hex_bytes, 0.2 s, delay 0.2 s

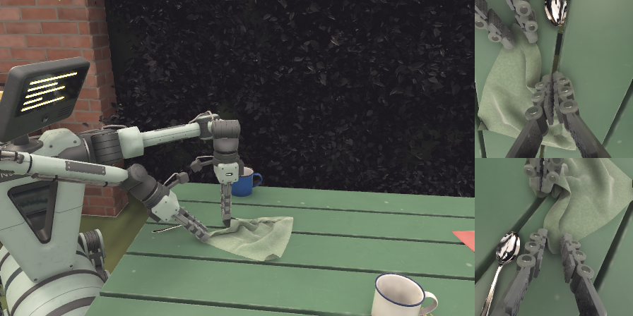R -95 531 811, 65 74 19, 29 0 -96, 22. L -30 501 863, -1 100 0, -25 0 97, 1. Camera 553, 0 36 93, 100 -1 0

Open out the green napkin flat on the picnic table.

7FF802800800800800CF47B095180A8087FE8A7FFF
